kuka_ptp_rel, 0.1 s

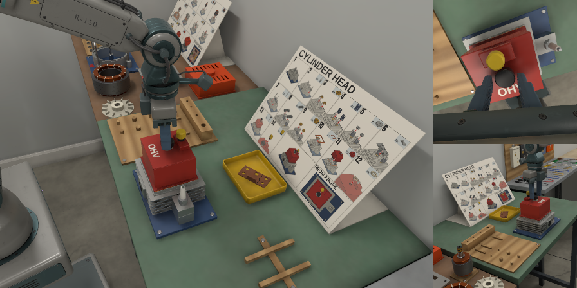R joints 8 4 -7 114 0 62 10, 441 -97 975, 1 0 -100, -42 -91 0, 36. Torso joints 401. Base. Camera 188 -606 1454, 46 59 -66, 81 -58 5

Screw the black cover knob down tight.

PTP_REL {A1 0.61, A2 0.00, A3 0.41, A4 -0.05, A5 0.06, A6 0.05, A7 -11.63}
